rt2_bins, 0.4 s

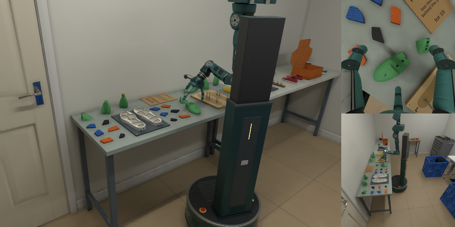R 321 177 113, 32 24 -92, 58 -81 -1, 148, tips 0 -84 153, 73 42 153, -73 42 153. Base. Camera -1329 839 776, 87 -27 -42, -28 -96 3

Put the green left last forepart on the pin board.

0 120 115 110 88 180 124 0 128 128 128 128 128 128 128 128 128 128 128 128
